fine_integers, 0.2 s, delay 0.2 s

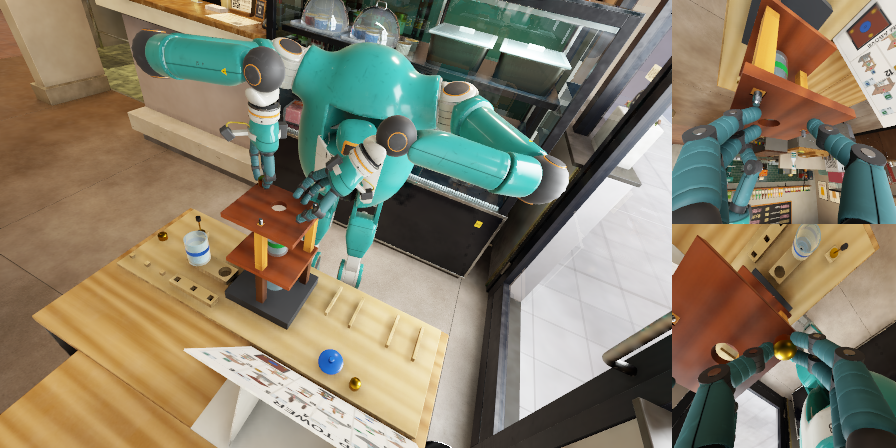R 378 -150 334, -5 -2 -100, -78 -63 5, 16, tips 0 -18 144, 12 15 146, -12 15 146. L 433 -38 334, 20 -62 -76, 95 31 0, 50, tips 0 34 145, 12 -33 146, -12 -33 147. Base. Camera 923 95 751, -74 -9 -67, -25 96 15
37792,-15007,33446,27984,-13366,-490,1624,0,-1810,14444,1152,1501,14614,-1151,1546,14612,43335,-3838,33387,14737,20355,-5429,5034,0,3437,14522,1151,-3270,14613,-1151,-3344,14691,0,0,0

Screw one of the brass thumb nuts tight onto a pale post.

37711,-15114,33218,20208,-23769,-746,122,0,-759,14077,1152,675,14283,-1151,712,14281,43380,-3829,33159,14760,20365,-5356,5129,0,3433,14528,1152,-3460,14713,-1152,-3354,14697,-18,-11,0
